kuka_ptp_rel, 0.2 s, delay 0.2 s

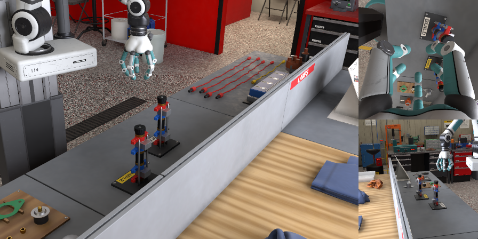R joints -38 9 124 0 47 66, 383 255 1128, 0 0 -100, 89 -45 0, 60, tips 0 -38 147, 36 -12 147, 23 31 147, -22 31 146, -36 -11 147. Torso joints 812. Camera 1576 -612 1670, -66 60 -44, 65 75 5

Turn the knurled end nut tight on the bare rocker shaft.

PTP_REL {A1 -0.06, A2 -0.22, A3 0.27, A4 0.00, A5 -0.04, A6 0.06}
GRIP(60.4)
